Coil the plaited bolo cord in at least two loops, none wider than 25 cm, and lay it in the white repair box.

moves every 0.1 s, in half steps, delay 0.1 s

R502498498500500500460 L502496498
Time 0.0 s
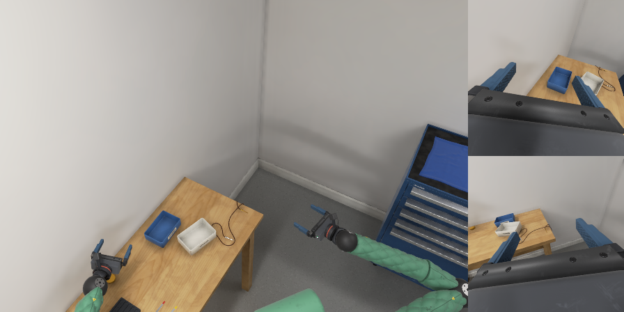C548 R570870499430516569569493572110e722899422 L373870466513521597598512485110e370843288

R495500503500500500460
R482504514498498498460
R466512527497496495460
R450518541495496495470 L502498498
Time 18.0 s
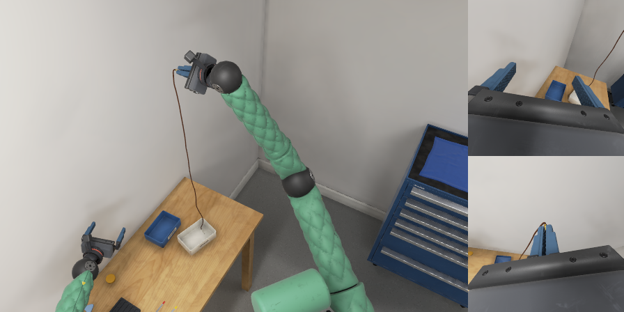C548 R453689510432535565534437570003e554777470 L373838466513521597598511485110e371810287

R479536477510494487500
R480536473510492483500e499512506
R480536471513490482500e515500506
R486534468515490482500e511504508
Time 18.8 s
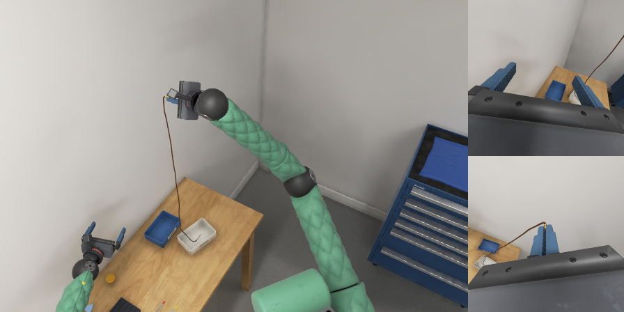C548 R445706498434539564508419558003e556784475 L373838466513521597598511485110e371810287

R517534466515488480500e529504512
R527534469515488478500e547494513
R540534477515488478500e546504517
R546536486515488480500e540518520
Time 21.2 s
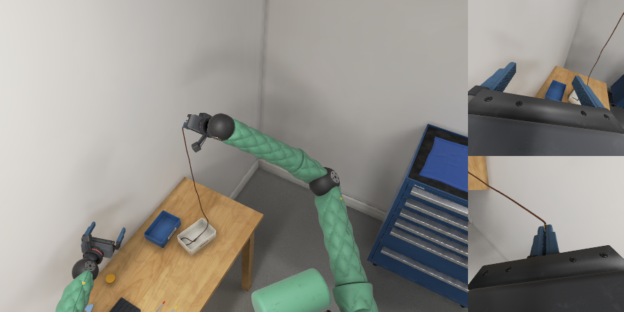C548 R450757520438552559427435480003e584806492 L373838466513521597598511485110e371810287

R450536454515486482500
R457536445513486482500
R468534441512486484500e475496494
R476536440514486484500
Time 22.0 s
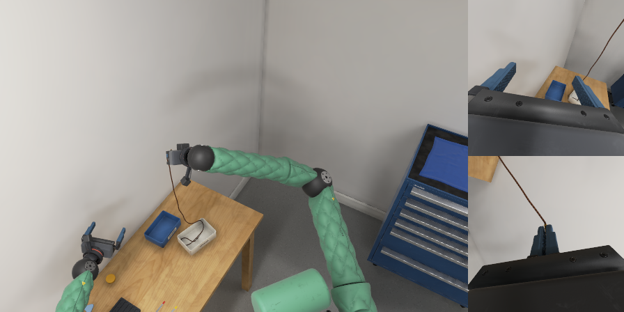C548 R436774498440556557420464451003e577805490 L373838466513521597598511485110e371810287

R530536460517482480500
R535532469517484482500
R531526478512486486500
R528520486510490489500
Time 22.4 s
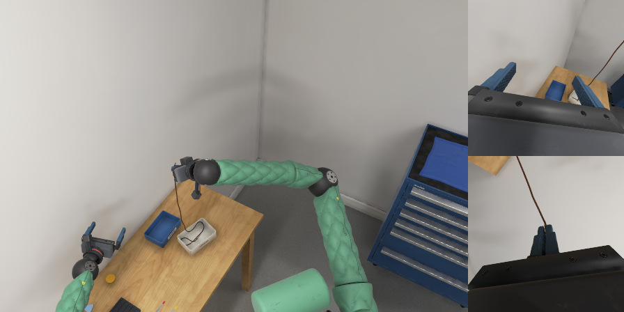C548 R441781491440556557423480439003e583806491 L373838466513521597598511485110e371810287

R517512492505494493500
R509504495503496496500e502496498
Re498496498
hold
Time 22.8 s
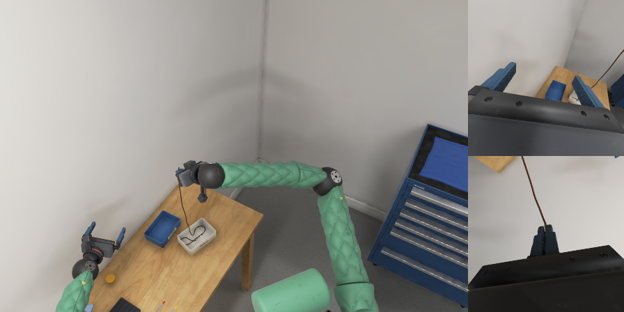C548 R445785489441557556426488434003e587806492 L373838466513521597598511485110e371810287

R505496497
hold
hold
hold
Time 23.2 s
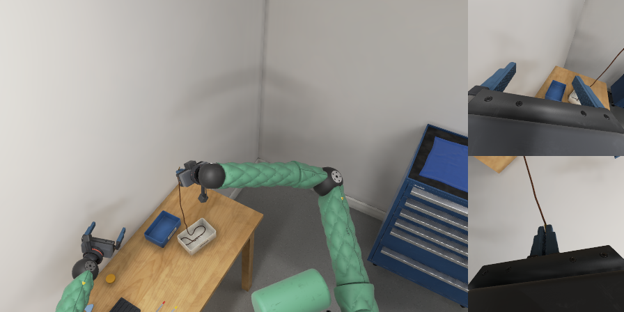C548 R445785489440557556426488434003e587806492 L373838466513521597598511485110e371810287

R502496498
hold
R502496498
hold
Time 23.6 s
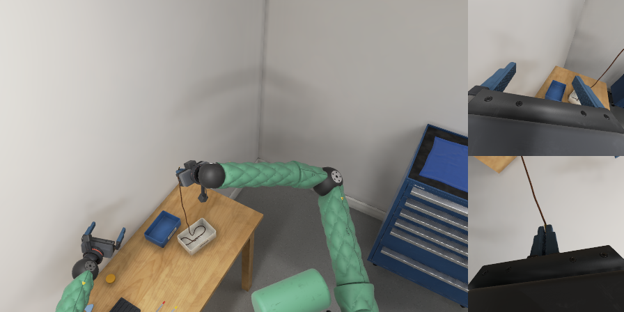C548 R445785490440557556426488434003e587806492 L373838466513521597598511485110e371810287

hold
hold
R507500497502500498500
R510502497505498497500
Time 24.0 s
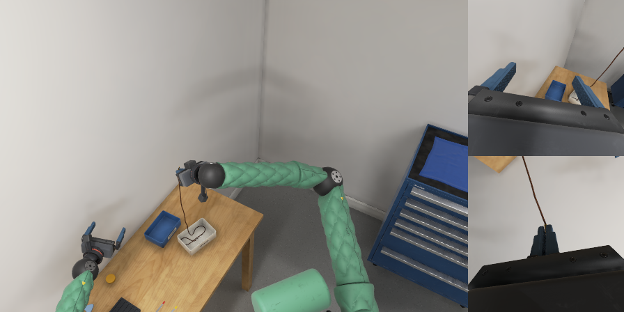C548 R445785490440557556426488434003e587806492 L373838466513521597598511485110e371810287

R521510497507494495500
R533518497509490491500
R548528505514486486500
R559536514519482480500
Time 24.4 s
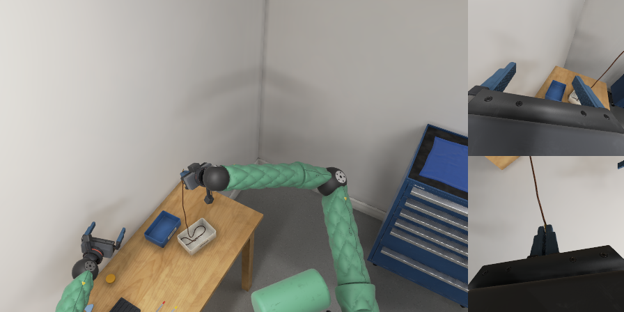C548 R450788490441557557429496430003e592807493 L373838466513521597598511485110e371810287

R565544527521478479500
R563544537523478479500
R556546548523478477500
R545546555523478477500
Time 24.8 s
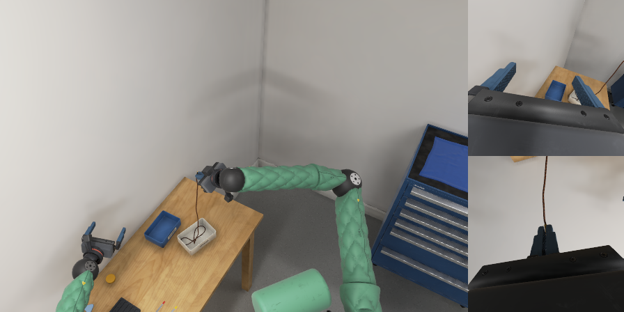C548 R463798497441557557442519421003e607812494 L373838466513521597598512485110e371810287

R532548559523476477500e544526502
R520546561523476477500e534520501
R506544559523478479500
R492546553523478479500
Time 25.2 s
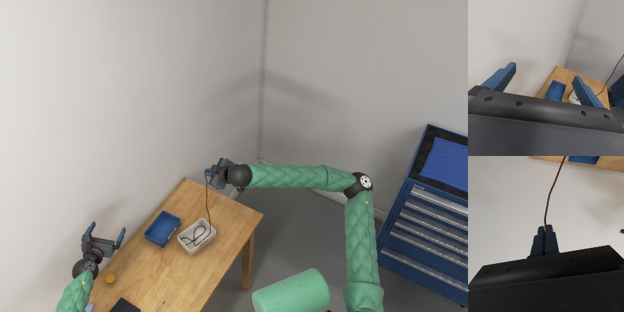C548 R468809510440557556462542417003e619817495 L373838466513521597598511485110e371810287

R479546548523480479500
R469544536521480479500
R456544526521480481500
R444544512521480483500
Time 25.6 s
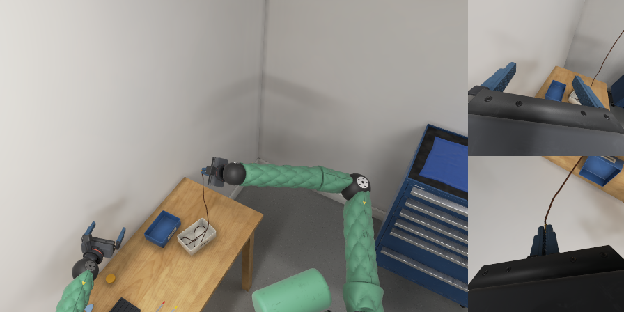C548 R463820520441558556483560422003e618820495 L373838466513521597598511485110e371810287

R438546497521482483500e437502505
R436544485518484484500e435496503
R435544471516484484500
R435546458516484484500
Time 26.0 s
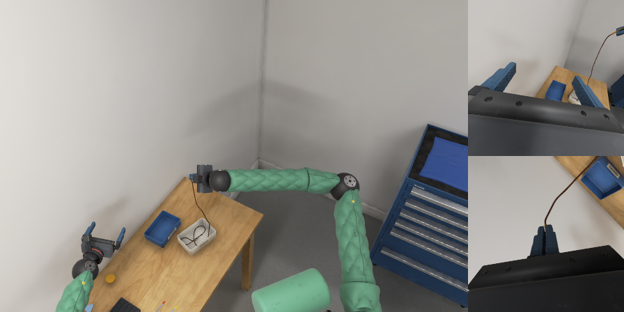C548 R448830520441557557502571430003e607820496 L373838466513521597598511485110e371810287

R441544447516486486500
R450544438516486486500
R463544432516484486500
R472548427516484484500e454494495
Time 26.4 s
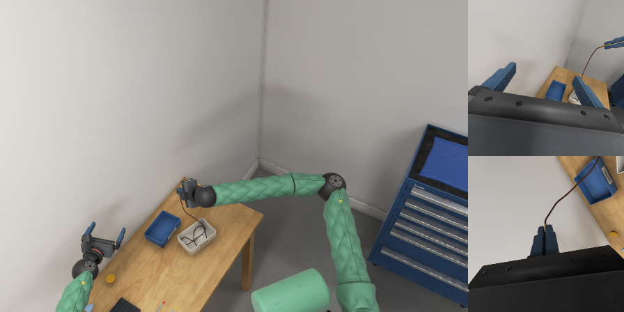C548 R435841508441557557518578440003e594819496 L373838466513521597598511485110e371810287

R488546428516484484500e464490495
R504544430514484486500e477490495
R519546436514484486500e492498499
R532546444516484484500e500500500
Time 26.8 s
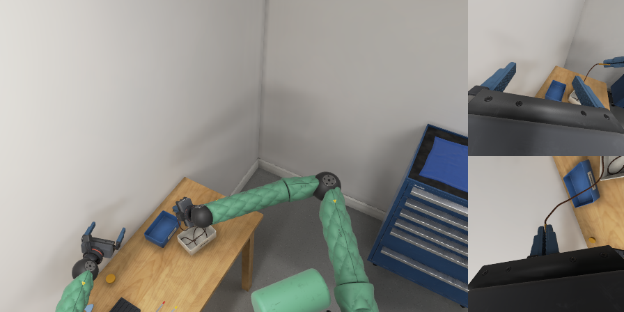C548 R433852493440557557534582453003e588816495 L373838466513521597598511485110e371810287

R546546458516486484500e514494500
R559548468516486484500
R569546484514484484500
R575546499514484484500
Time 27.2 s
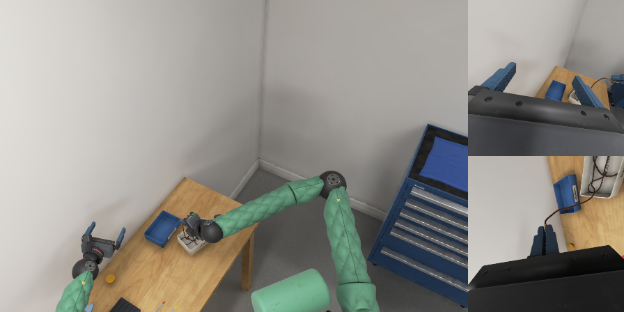C548 R442861486441557557546582466003e593815495 L373838466513521597598511485110e371810287

R577546515516484484500
R575546529516484484500e563494497
R570546544517484482500e561490495
R563546553515484480500
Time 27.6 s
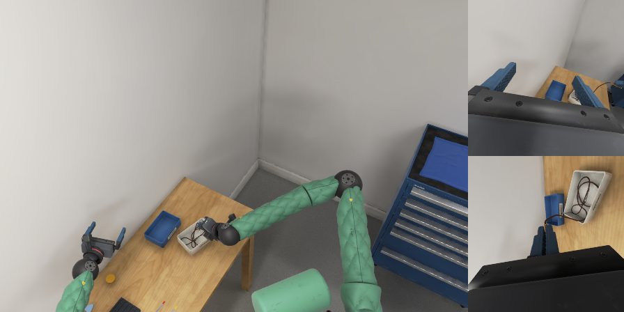C548 R458872489440557557559579483003e608814495 L373838466513521597598512485110e371810287

R556548562515482478500
R545546569513480478500
R530544573511480477500
R514542573512482475500
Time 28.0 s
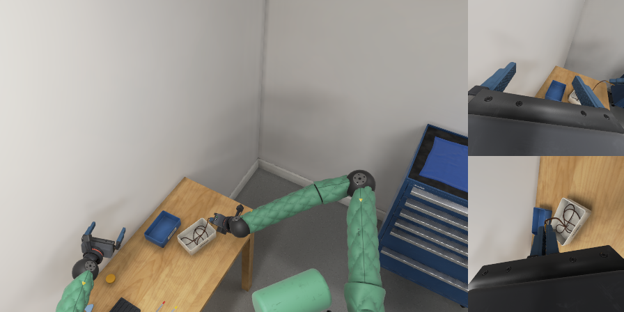C548 R470884504442561555573568502003e620812493 L373838466513521597598511485110e371810287

R494544568510480473500e458466496
R475544559508480473500e434462497
R457542544508478473500e411468498
R443542528508478473500e393476497
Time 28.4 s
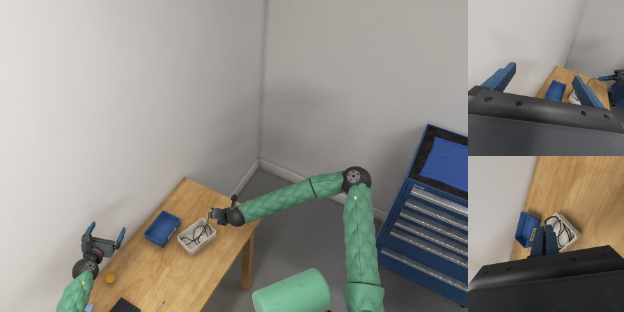C548 R467894518447568550584552518003e614806492 L373838466513521597598511485110e371810287

R437540505508478475500e384476492
R431542486507478477500
R432542468507476477500
R439542457505476477500
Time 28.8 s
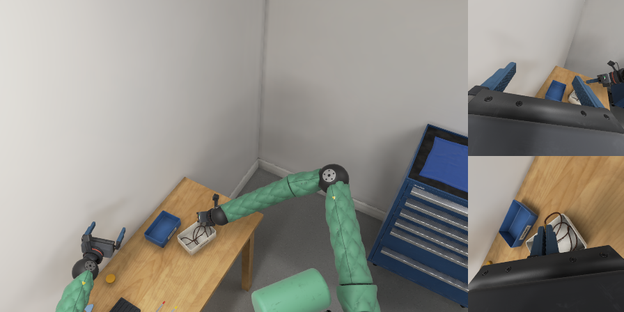C548 R453904519452575546587534535003e592800490 L373838466513521597598511485110e371810287

R448546450505476477500
R459546448505476477500
R476548452505474479500e429514488
R490548458507474481500e463544507
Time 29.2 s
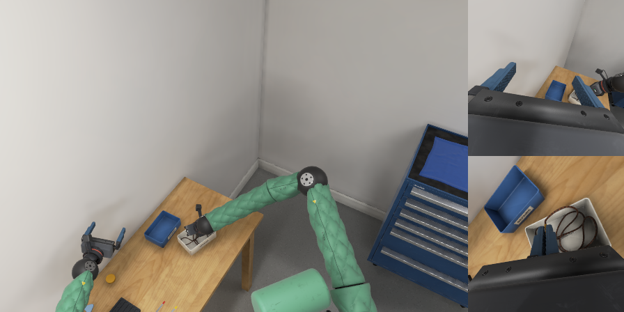C548 R442915509458581540583517553003e571798487 L373838466513521597598511485110e371810287

R506550469506474483500e482552514
R517548478508476485500e494552515
R522536489508480489500e506550517
R519526495505486493500e506538513
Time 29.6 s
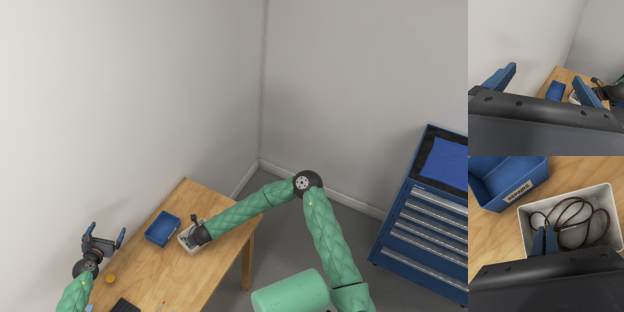C548 R443926503461584537573504568003e568806488 L373838466513521597598512485110e371809287

R512514498503490496500
R507506497
R504500499
hold
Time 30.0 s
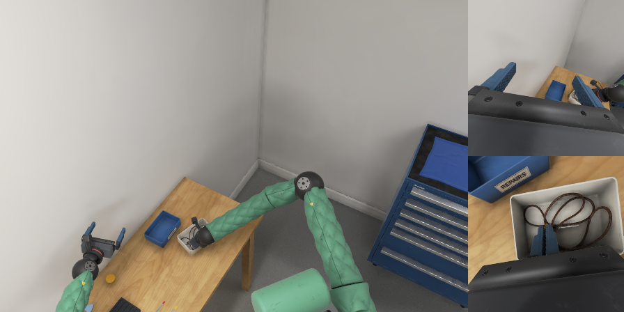C548 R445929503461585536569501572003e570810490 L373838466513521597598511485110e371810287

hold
hold
hold
R502496498
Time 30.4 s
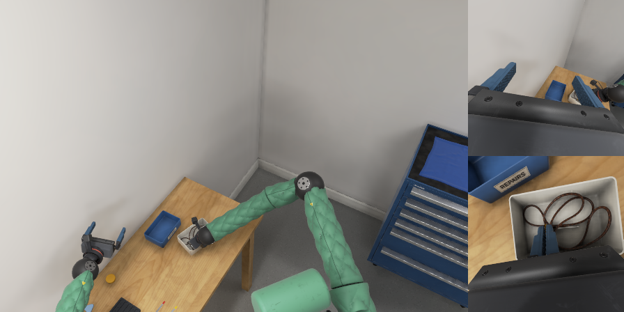C548 R445929503461585536569501572003e570810490 L373838466513521597598511485110e371810287

hold
hold
hold
hold
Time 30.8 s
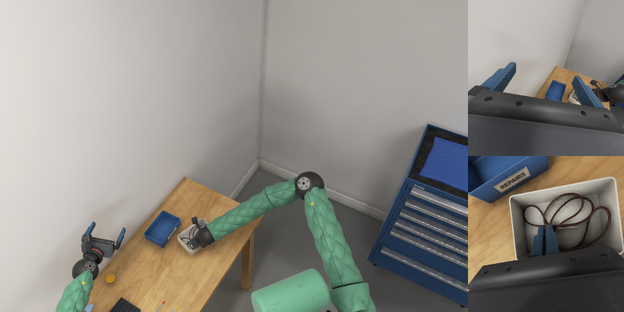C548 R445929503461585536569501572003e570810490 L373838466513521597598511485110e371810287

R502484498
R502468498
R502442498
R503416496502500500500
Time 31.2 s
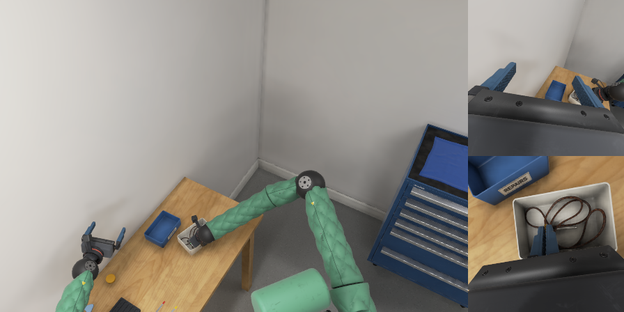C548 R445925503461585536569501572003e571808490 L373838466513521597598511485110e371810287

R504388499505504509500
R504370499507510519500e538440485
R508362501504522529500e552454491
R510360501495536538500e563478501
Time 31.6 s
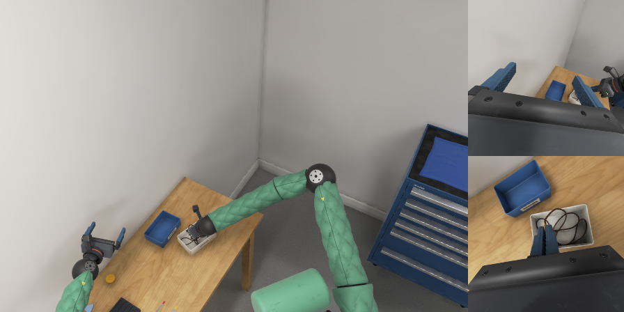C548 R445900503456579542573505568003e578795487 L373838466513521597598511485110e371810287

R512362504483550548500e571504510
R513362506476560557500e570522516
R515362506468562566500e570538520
R516362504464562570500
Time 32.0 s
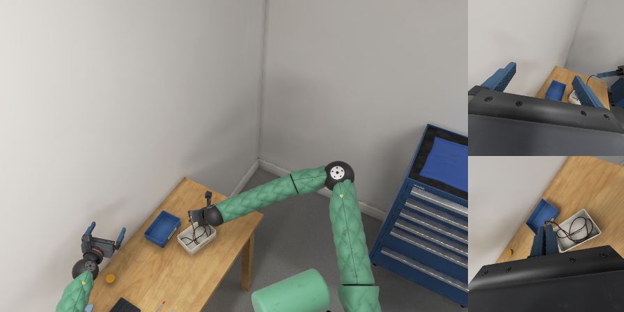C548 R448871504447567551585542534003e595793488 L373838466513521597598511485110e371810287

R518362505458562569500
R516366502454558564500
R514364502449556563500e523530509
R514364502447554561500
